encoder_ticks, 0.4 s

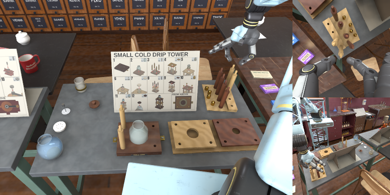R joints 27 53 25 77 -24 56 -59, 846 -178 203, 0 0 -100, 48 88 0, 33, tips 0 -29 175, 30 125 157, 0 27 178, -30 124 157. Torso joints 542. Camera -33 167 765, 70 9 -71, 13 -99 1
2361,2655,2335,2918,1770,2681,1378,33,0,-29,175,30,125,157,0,27,178,-30,124,157,542

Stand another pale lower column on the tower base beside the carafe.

2356,2681,2324,2920,1762,2652,1380,33,0,-29,175,30,124,158,0,27,178,-30,124,158,542
